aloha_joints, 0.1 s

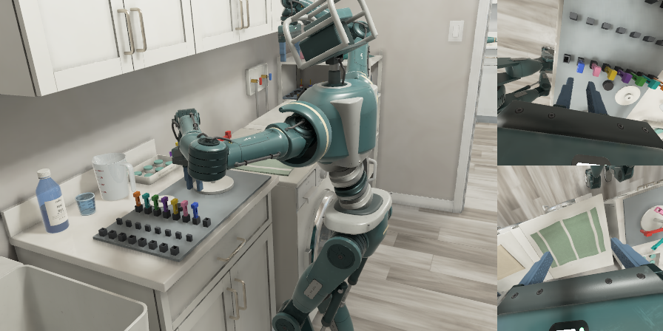R joints 164 53 -126 91 -49 116 -146, 345 -330 419, 0 0 -100, 0 100 0, 110. L joints 123 80 -115 127 98 -91 -39, 341 328 133, 1 -1 -100, 100 9 1, 26. Torso joints 420. Base. Camera -471 1254 680, 51 -77 -37, -85 -53 -6
[2.139, 1.392, -2.013, 2.212, 1.717, -1.596, -0.680, 0.23, 2.856, 0.921, -2.208, 1.591, -0.855, 2.020, -2.549, 1.00, 0.420, 0.000, 0.000, 0.000]

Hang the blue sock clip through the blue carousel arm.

[2.103, 1.440, -2.033, 2.215, 1.660, -1.577, -0.721, 0.23, 2.856, 0.921, -2.208, 1.591, -0.856, 2.020, -2.549, 1.00, 0.420, 0.000, 0.000, 0.000]
